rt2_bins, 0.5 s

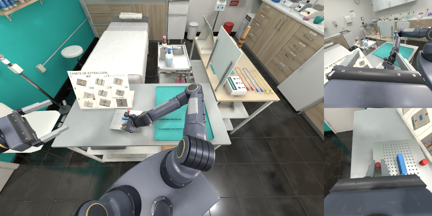R 471 8 61, 47 63 -62, 80 -59 1, 15. L 413 175 436, 25 -96 -16, -94 -20 -27, 110. Base. Head -32 55. Camera 34 -37 788, 49 -30 -82, -52 -85 0

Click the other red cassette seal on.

0 128 128 122 129 129 128 255 128 128 128 128 128 128 0 128 128 128 128 128
